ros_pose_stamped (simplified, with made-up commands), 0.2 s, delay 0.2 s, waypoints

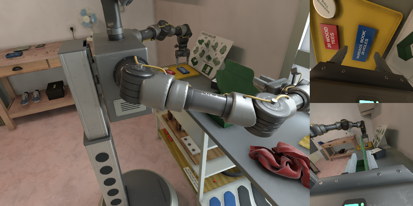R 642 -149 247, -11 99 0, 99 11 -1, 30. L 592 613 66, -1 1 -100, 100 4 -1, 79. Base. Camera -10 -798 654, 20 83 -53, 96 -28 -7
right_pose: {position: {x: 0.6422, y: -0.1489, z: 0.2469}, orientation: {x: -0.472, y: -0.525, z: -0.471, w: 0.529}}
right_gripper: {position: 0.0297}
left_pose: {position: {x: 0.5918, y: 0.6125, z: 0.0655}, orientation: {x: -0.691, y: -0.723, z: 0.000, w: 0.004}}
left_gripper: {position: 0.0794}
base: {forward: 0.0000, left: 0.0000, turn_left: 0.000}

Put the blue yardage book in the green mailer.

right_pose: {position: {x: 0.6395, y: -0.1247, z: 0.2466}, orientation: {x: -0.472, y: -0.525, z: -0.471, w: 0.529}}
right_gripper: {position: 0.0217}
left_pose: {position: {x: 0.5933, y: 0.6118, z: 0.0344}, orientation: {x: -0.690, y: -0.722, z: -0.041, w: 0.044}}
